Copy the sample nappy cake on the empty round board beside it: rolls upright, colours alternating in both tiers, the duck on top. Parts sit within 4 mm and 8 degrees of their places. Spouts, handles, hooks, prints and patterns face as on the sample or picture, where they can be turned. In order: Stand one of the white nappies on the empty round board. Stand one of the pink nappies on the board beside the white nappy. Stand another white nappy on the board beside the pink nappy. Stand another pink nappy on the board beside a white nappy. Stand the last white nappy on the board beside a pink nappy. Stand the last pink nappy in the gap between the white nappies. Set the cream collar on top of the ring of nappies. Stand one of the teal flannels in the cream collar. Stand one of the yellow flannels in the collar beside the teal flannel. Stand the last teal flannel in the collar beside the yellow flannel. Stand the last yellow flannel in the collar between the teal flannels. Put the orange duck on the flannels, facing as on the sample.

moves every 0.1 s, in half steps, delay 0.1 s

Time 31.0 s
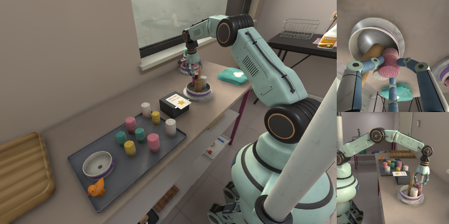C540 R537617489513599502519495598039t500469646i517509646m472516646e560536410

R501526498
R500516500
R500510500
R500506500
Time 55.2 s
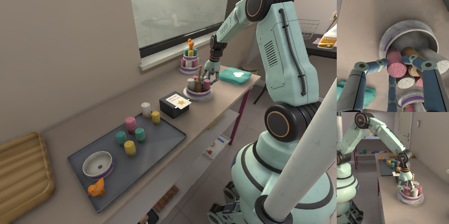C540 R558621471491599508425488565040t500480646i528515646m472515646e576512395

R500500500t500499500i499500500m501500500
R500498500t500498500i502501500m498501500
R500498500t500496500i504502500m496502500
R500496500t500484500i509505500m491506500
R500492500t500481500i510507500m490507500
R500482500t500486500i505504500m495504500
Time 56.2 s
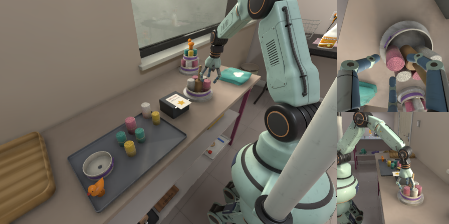C540 R558612470491599508425488565068t500459646i537521646m463521646e577508390

R475402487
R457408476
R440424466498496499500
R423444460501486498500
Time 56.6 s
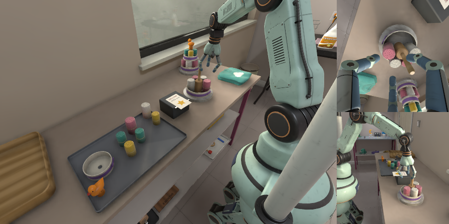C540 R551592466491599508425488565067t500459646i537521646m464520647e575503381

R412464454504476495500
R408484448502472494500
R407500445502470494500
R406512447502470494500
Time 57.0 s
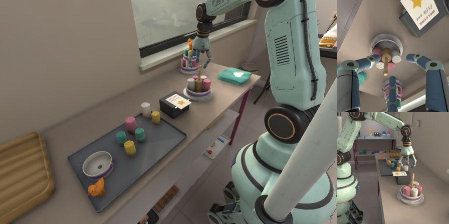C540 R532585456494599509414490550067t500459646i537521646m464520647e570500374

R406520447504470495500
R408528448504470495500
R410532449502470494500
R410536449502470494500
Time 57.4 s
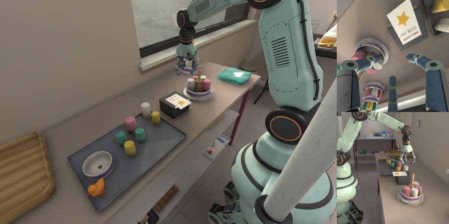C540 R512590444496599511405493529067t500459646i537521646m464520647e562502372

R412538449502472494500
R414542450502472494500
R413544452502470494500
R413544452500470494500
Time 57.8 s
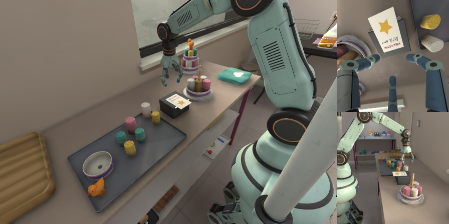C540 R492599433499599512400498507067t500459646i537521646m464520647e551507372

R416544451500472494500
R416544451501472496500
R416544451501470496500
R426538457499474496500
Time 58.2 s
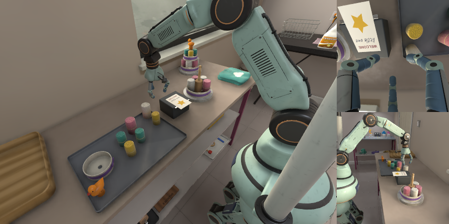C540 R474609422501599513401503485067t500459646i537521646m464520647e538515371

R438532465499480496500
R459522477501486496500
R476514485501490498500
R488506492
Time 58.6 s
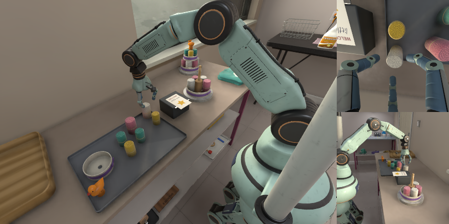C540 R462615415504599514404507471067t500459646i537521646m464520647e530521370

hold
hold
hold
R498512506
R497526508
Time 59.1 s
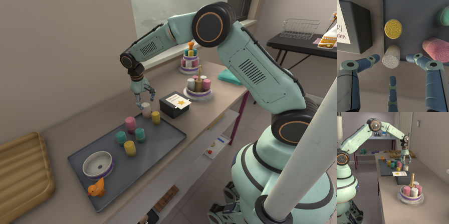C540 R461615415503599513405507470067t500459646i537521646m464520647e529522370

R498536506
R499536502
R500530500
R500520500
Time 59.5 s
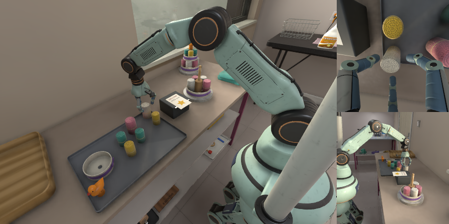C540 R460623416503599513405507470067t500459646i537521646m464520647e527525372

R500510500
hold
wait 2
Rt500504501i496498501m505498500
hold
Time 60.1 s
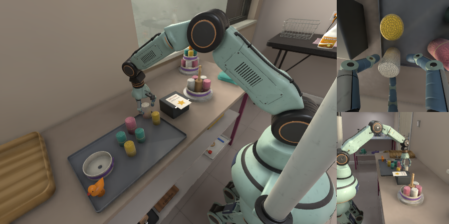C540 R460625416503599513405507470067t500459646i536521646m464520647e527526372

Rt500504500i496497500m505498500
Rt500506500i495497500m505497500
Ri495497500m505497500
Rt500500499i495497500m500499500
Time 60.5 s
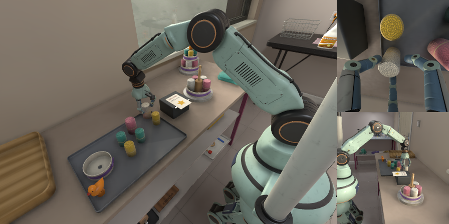C540 R460625416503599513405507470055t500464647i531518647m470518647e527526372

Rt500499500i495497500
Ri495497500
Ri495497500
Ri495497500
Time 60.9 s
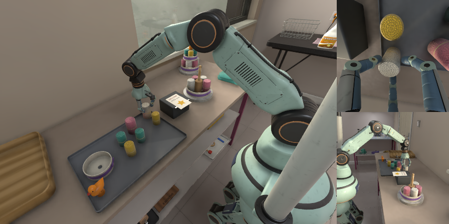C540 R460625416503599513405507470051t500463647i525514647m469518647e527526372

Ri495497500
Ri495497500
Ri495497500
Rt500502499i498499499m502499499
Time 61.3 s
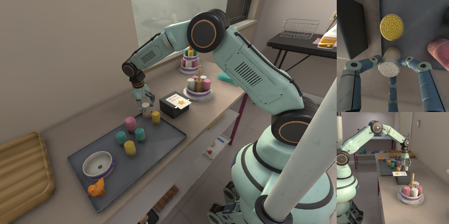C540 R460625416503599513405507470047t500463647i520511647m469518647e527526372

Rt500506498i495497497m507496498
Rt500510497i490495495m512494496
Rt500511497i487493493m514492495
Ri488493494
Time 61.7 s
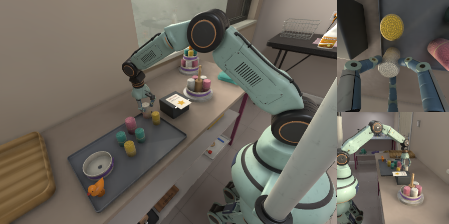C540 R460625416503599513405507470044t500465646i519511646m470517646e527526372

R500494500
R500484500
R502464501m512494497
R506442502
